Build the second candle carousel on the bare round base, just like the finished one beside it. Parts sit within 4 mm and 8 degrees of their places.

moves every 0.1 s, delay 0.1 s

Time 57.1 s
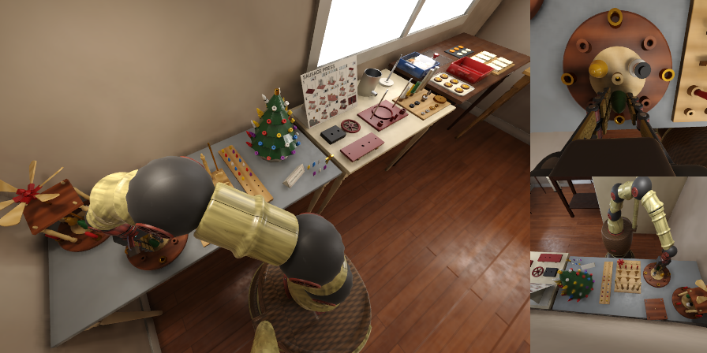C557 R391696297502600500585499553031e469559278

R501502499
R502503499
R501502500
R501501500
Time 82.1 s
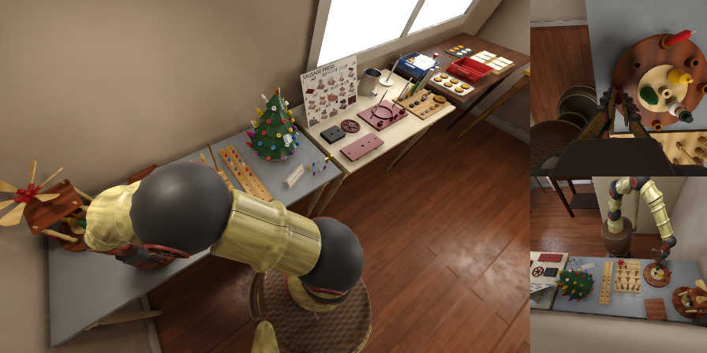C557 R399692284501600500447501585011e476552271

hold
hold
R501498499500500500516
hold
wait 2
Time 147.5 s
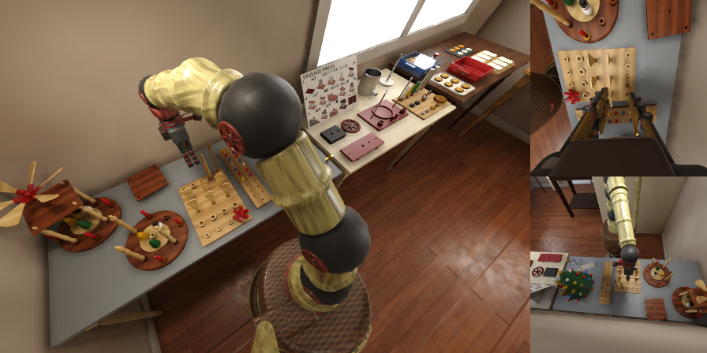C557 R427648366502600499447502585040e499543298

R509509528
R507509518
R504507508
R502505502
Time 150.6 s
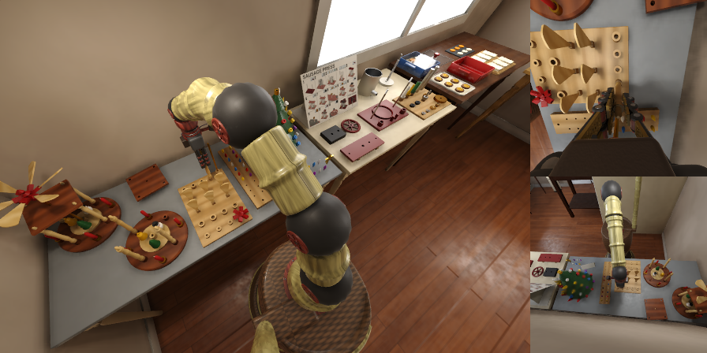C557 R431675380502600496447504585016e492555313

hold
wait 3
R501494499
R501488500
R501478500
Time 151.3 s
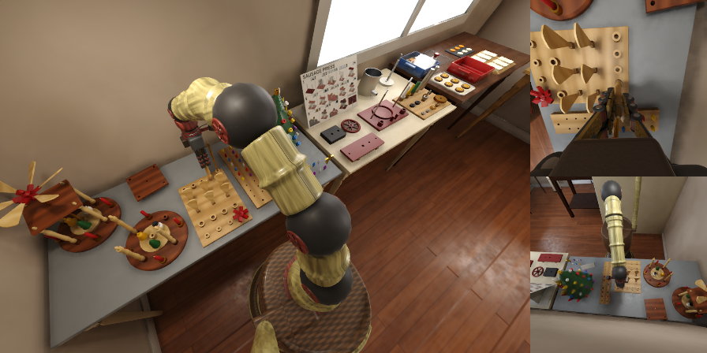C557 R431675380502600496447504585015e492555313

R501469499
R499460497
R497455494
R491459487
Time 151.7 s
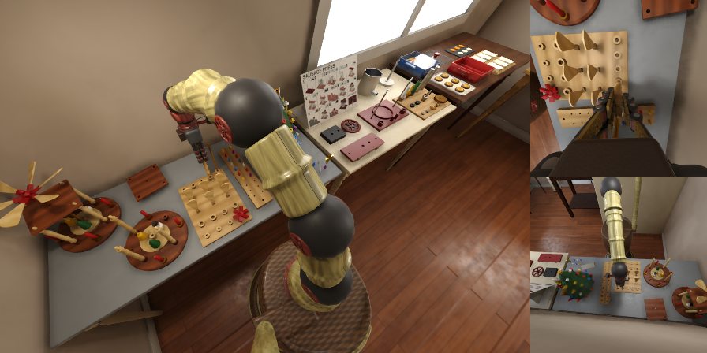C557 R431665380502600497447504585015e494551310

R485468479
R477479468
R470487459501500500500
R465494453
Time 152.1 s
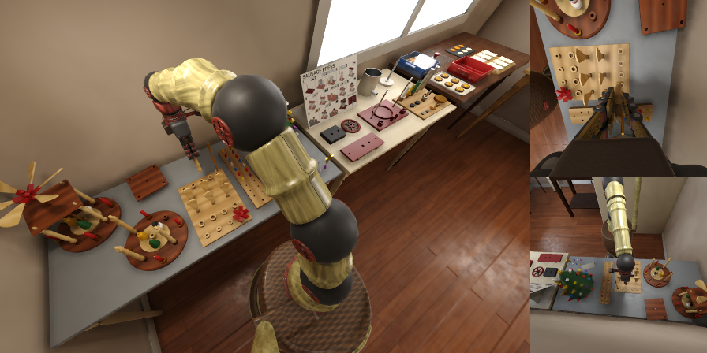C557 R425650372502600497447504585015e494547304

R463497450
R463497450500500501500
R463497450
R463497450501500501500
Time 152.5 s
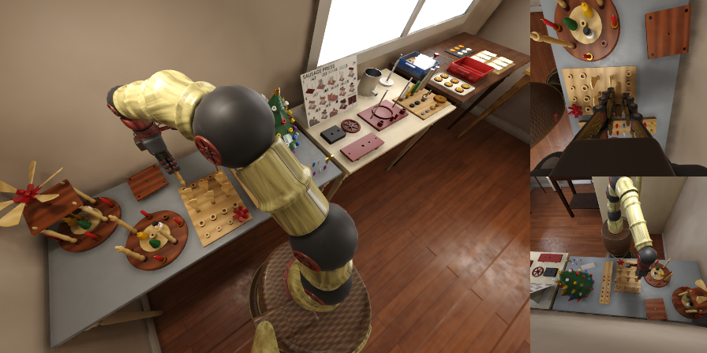C557 R412649356503600498447503585015e489546296

R464499451
R468505456
R473512463
R480521472500500501500
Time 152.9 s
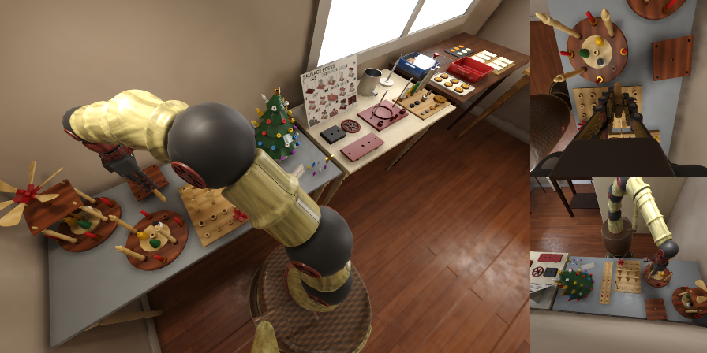C557 R396649336503600500447501585015e483547289

R487526481
R494528489
R498525495
R501518499
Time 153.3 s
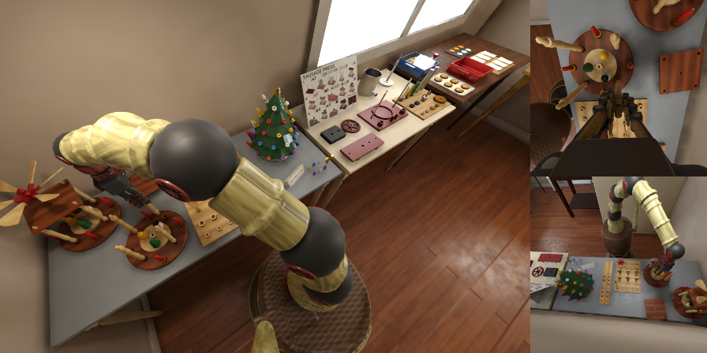C557 R388660326502600500447501585015e477551287

R502510500
hold
hold
hold
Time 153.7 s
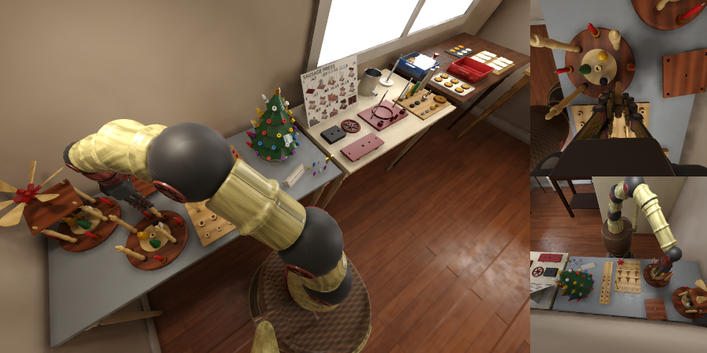C557 R388665325502600500447501585015e476553288

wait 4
R502499500
R504499501
R506500502
R506500502
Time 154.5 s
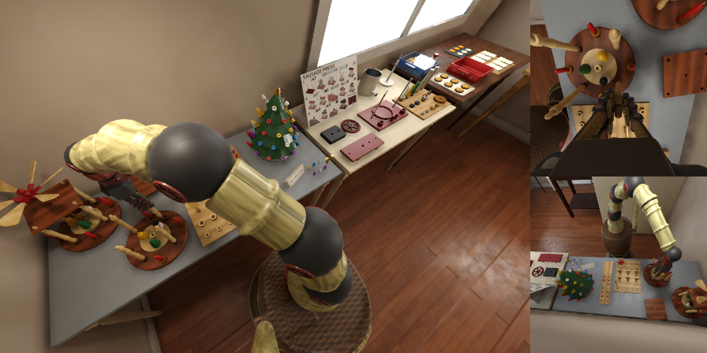C557 R388666326502600500447501585015e476553288

R506500502
R505499502
R505500502
R503501501
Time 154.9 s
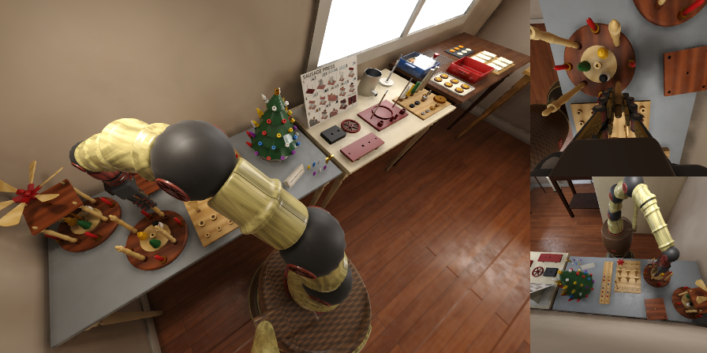C557 R390667327502600500447501585015e477552288

R502502500
R501503500
R502503499
R502503500499499501500
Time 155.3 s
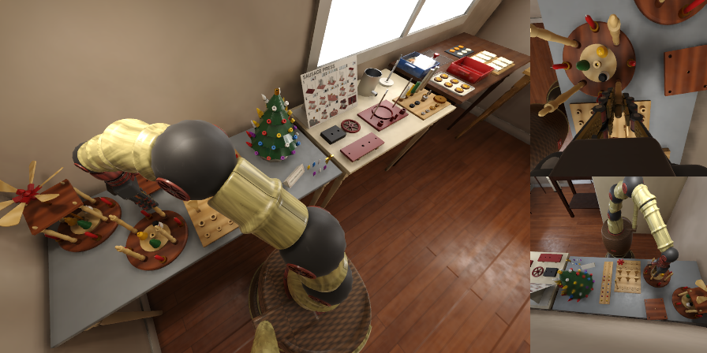C557 R391668327502600500447501585015e477553288

R502502500
R502502500
R502503500500501501500
R502503500
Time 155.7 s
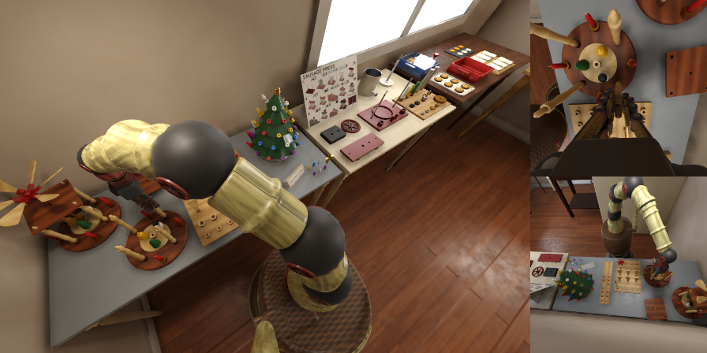C557 R391670327501600499446501584015e476553289

R502503500500500501500
R502503500
R502503500500500501500
R502503500
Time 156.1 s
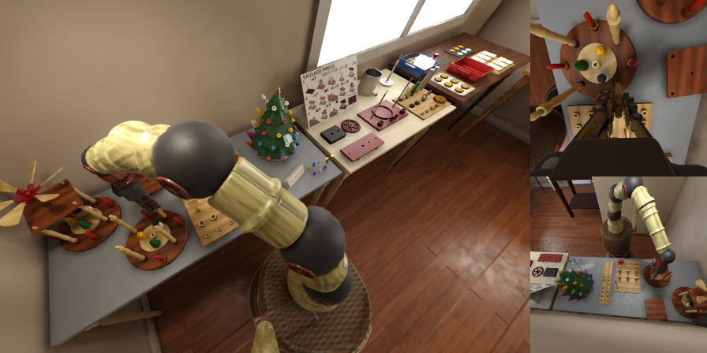C557 R391672328500600499447501585015e476553289

R502502500499500501500
hold
R501498499500500500500
hold
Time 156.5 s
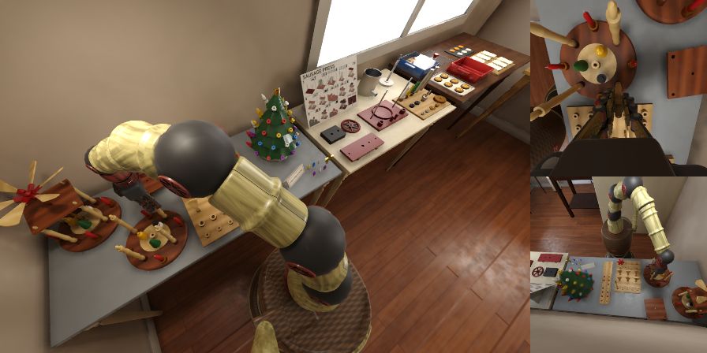C557 R391673328499600498447501585015e476554290

hold
hold
hold
hold
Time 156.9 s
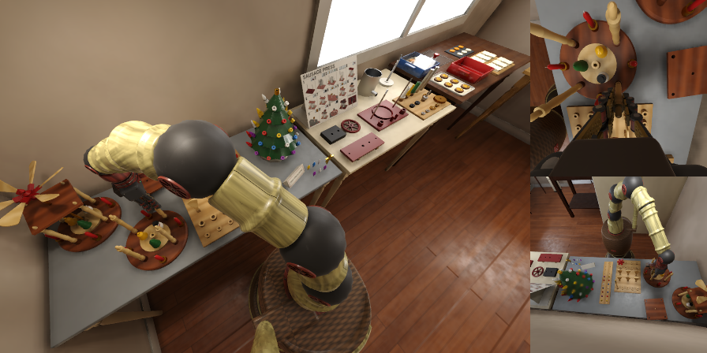C557 R391673328500600499447501585015e477553290

R502498500500500500524
hold
hold
hold
hold
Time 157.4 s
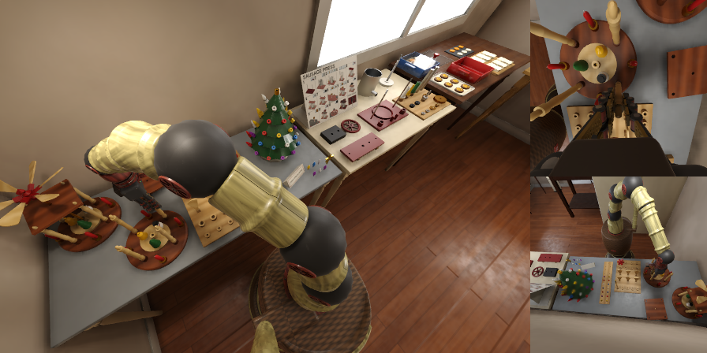C557 R391673328499600498447501585016e477553290

hold
hold
R501498499
hold
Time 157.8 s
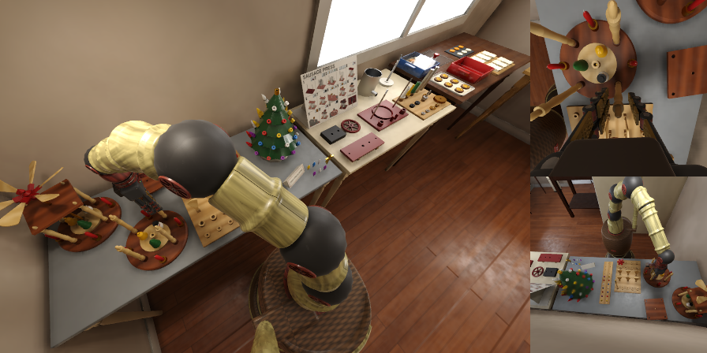C557 R391673328500600498447501585039e477553290

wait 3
R501495499
R501490499
R501480500
R502472500
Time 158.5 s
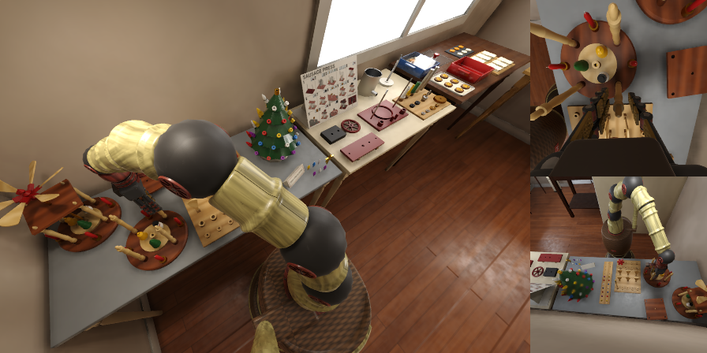C557 R391671327500600498447501585039e477553289

R502462500
R502457500
R505455504500503500500
R510459509501507501490
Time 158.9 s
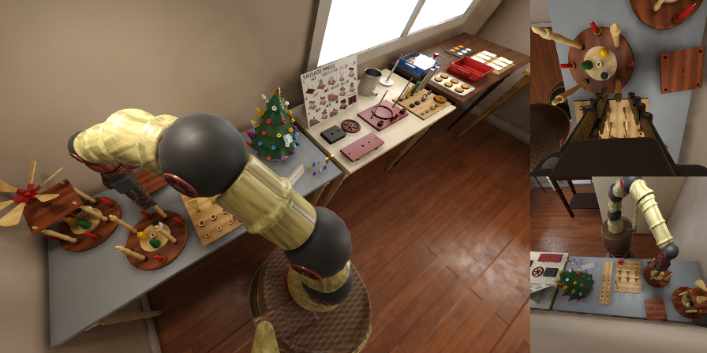C557 R391658328499600499447501585039e481548288

R516466517501514503500
R522472525501519505500
R529480533501525506500
R533486538502529506500
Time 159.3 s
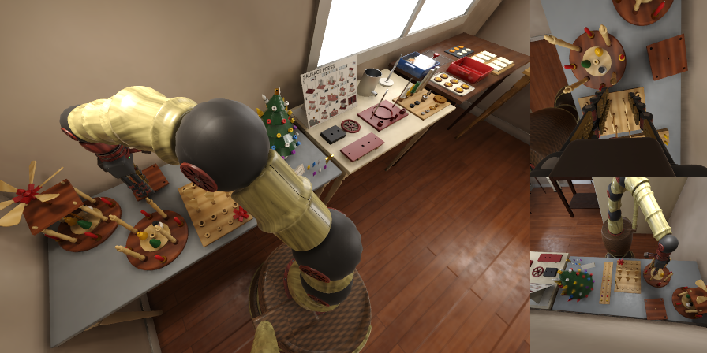C557 R396645333496600500459498591039e490543287

R536491540502531506500
R536492541503532507500
R536492541503532507500
R536491541503532507500
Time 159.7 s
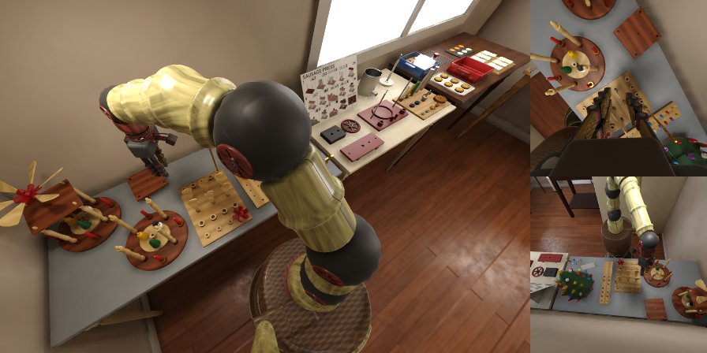C557 R410640350487599507504494600029e501538287

R537491542502532507500
R538492543503533507500
R537492543503532507500
R535493540503531507500
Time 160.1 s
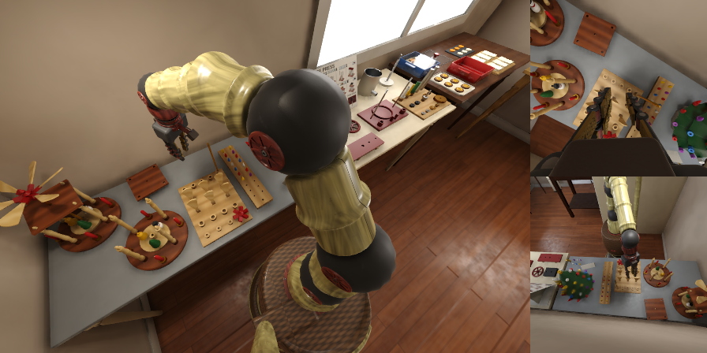C557 R424638367483597517549494587029e509536287

R531496535502527506500
R527501529502523504500
R519503522502516503500
R513505514502511502500
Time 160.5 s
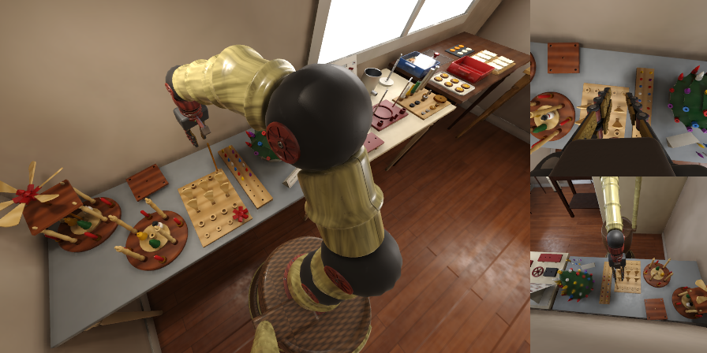C557 R436636381482595525576497565029e514535289

R507505506501506501500
R504504501
hold
hold
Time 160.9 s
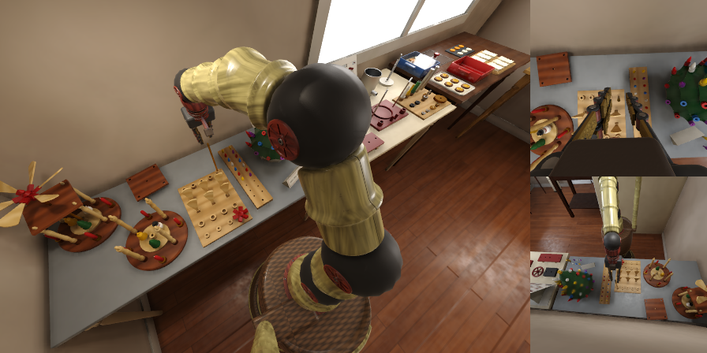C557 R440639386484594529585498553029e514536290

hold
R501499499
hold
hold
hold
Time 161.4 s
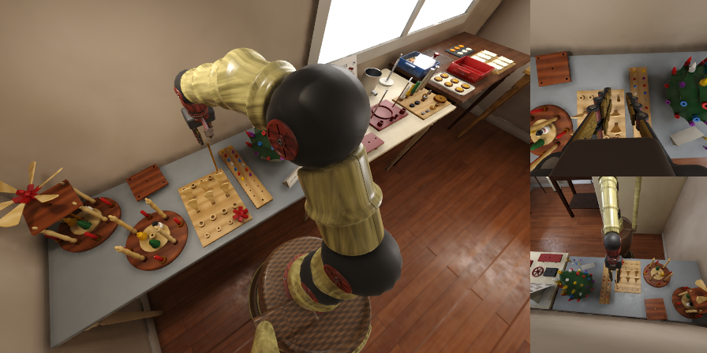C557 R440640386484594529585498553029e514536290

R502501500500500501500
R502505499
R502513499499501501500
R502519498
R502526499500500501500
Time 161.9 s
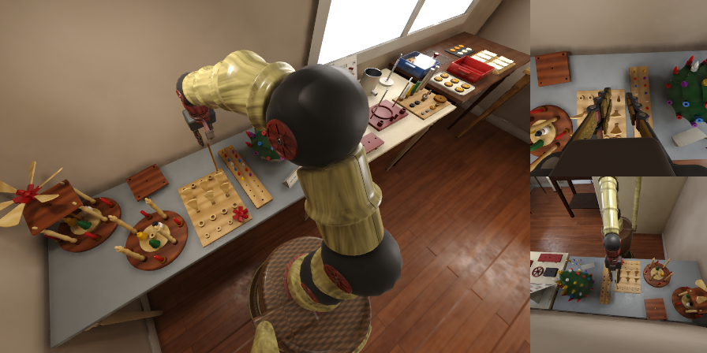C557 R440642386483594529585499553029e513537290

R502528499
R502528499
R501525499
R501519499
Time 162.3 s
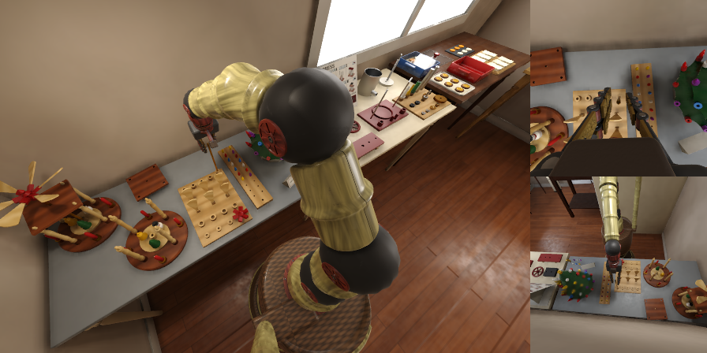C557 R440652386483594529585500553029e511539293

R501510500
R502503499
R502500499
hold
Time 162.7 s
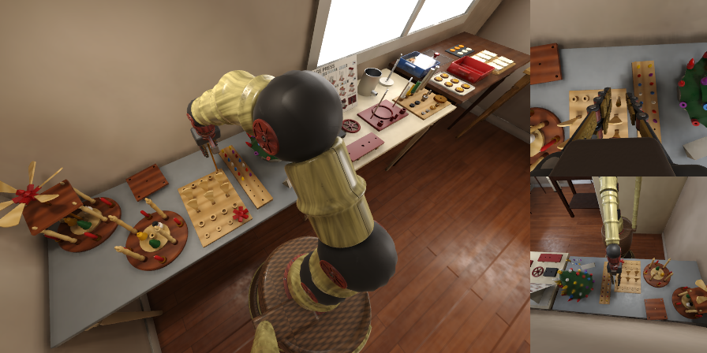C557 R440660385483594529585500553029e510541295

R501498500500500500470
hold
hold
hold
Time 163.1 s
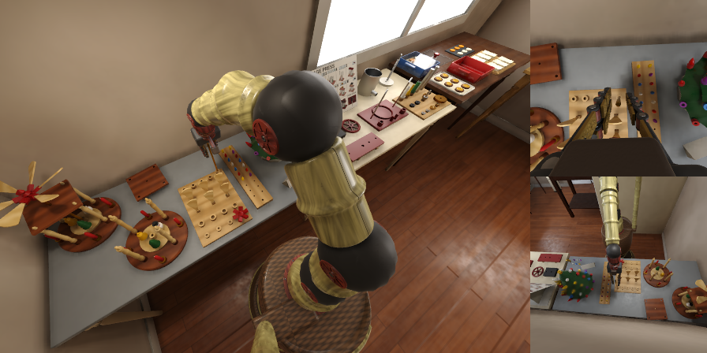C557 R440660385483594529585500553029e510541295

hold
hold
hold
hold
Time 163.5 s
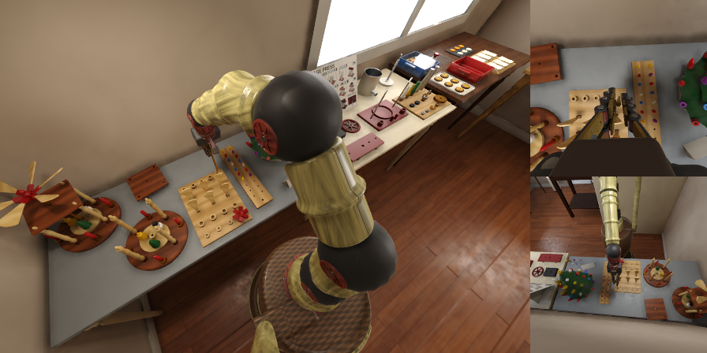C557 R440660385483594529585500553011e510541295

hold
hold
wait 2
R501494499
R501489499
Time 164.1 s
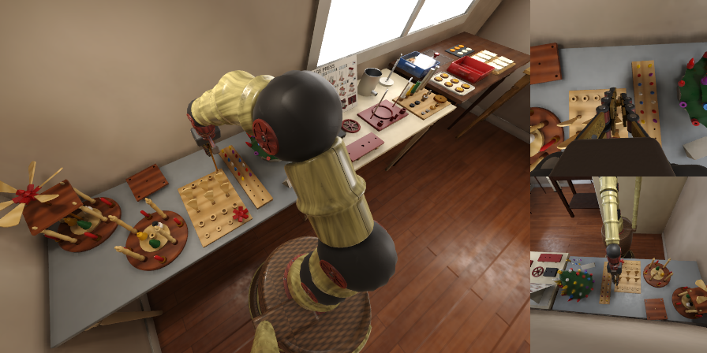C557 R440660385483594529585500553007e510541295

R501479500
R501470500
R501458499
R499453496
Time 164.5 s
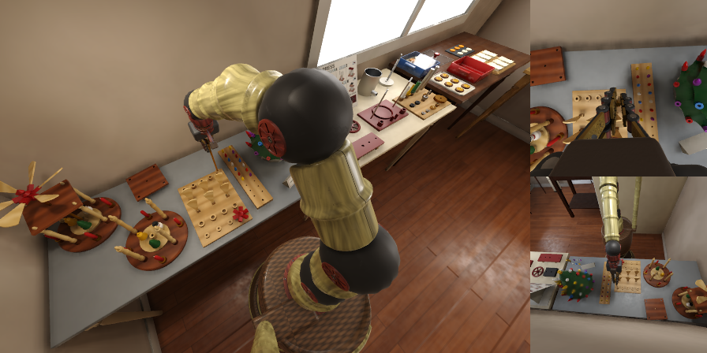C557 R440653385483594529585500553007e512539293

R494452490
R487455484
R478460474
R472467466
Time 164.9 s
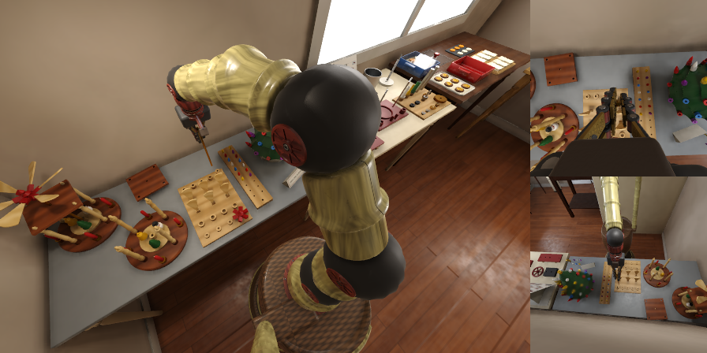C557 R436633381483594529585499553007e515535287

R466472460
R463475457
R462476455
R461476455
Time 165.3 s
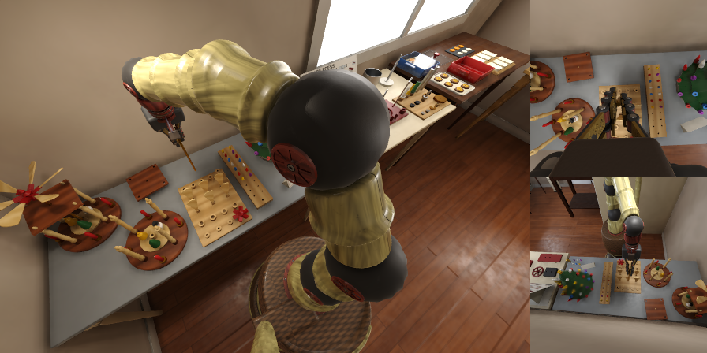C557 R422623365483594529585499552007e514533281

R462475455
R462477455
R462477456
R463477456
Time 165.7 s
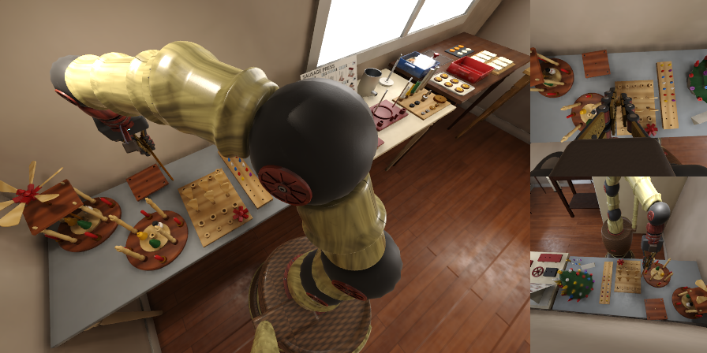C557 R406613347483594530585499552007e510532277

R463476456
R463476456
R464481457
R466487460
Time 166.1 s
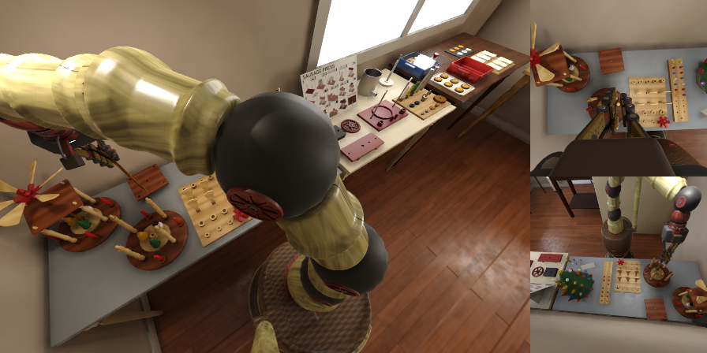C557 R390604330483594530585499552007e502534275

R473500467
R480513475
R489532485
R494544492
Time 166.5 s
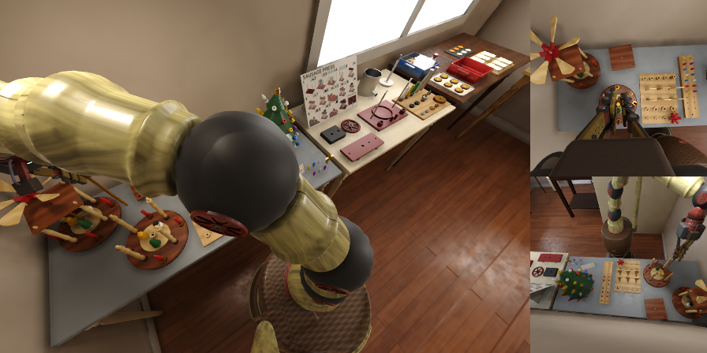C557 R379607318483594530585499552007e494536273

R499552497
R501550499
R502542499
R502532499
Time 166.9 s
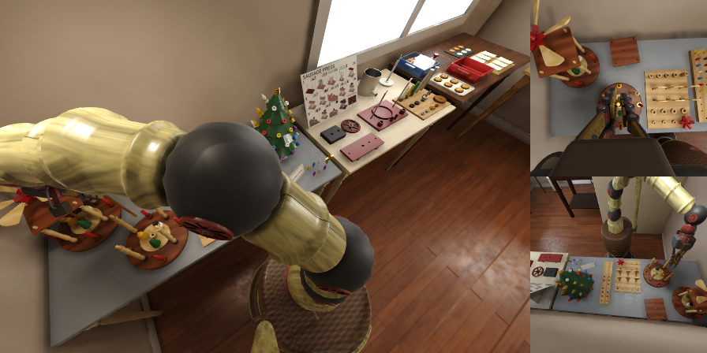C557 R378628317483594529585499553007e491539273

R502518499
R502510500
R502501500
hold
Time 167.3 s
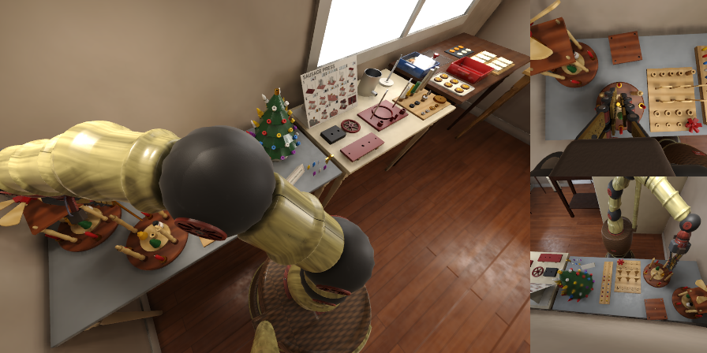C557 R378636317483594529585499553007e489541273

hold
hold
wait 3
R503501497
R505504494
